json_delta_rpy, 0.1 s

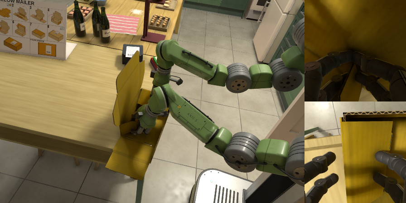R 561 -103 846, 4 0 -100, -2 100 0, 56, tips 19 -35 146, 18 37 146, -18 35 146, -18 -35 146. L 595 76 798, 39 -3 -92, -57 78 -26, 0, tips 18 0 142, 18 -9 144, -18 -8 146, -18 6 146. Base. Camera 401 626 1538, 18 -69 -70, -94 -33 9

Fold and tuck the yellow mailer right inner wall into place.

{"right": {"grip": 0.42}}
